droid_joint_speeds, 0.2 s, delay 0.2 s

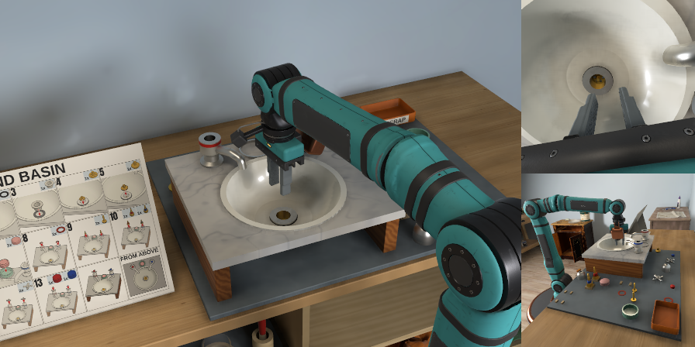R joints -14 -10 106 0 83 86, 540 121 131, 0 0 -100, 95 31 0, 32. Camera -496 402 924, 79 -18 -58, -25 -97 -3

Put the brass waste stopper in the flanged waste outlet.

[0.00, 0.34, -0.45, 0.00, 0.12, -0.66, 0.71]
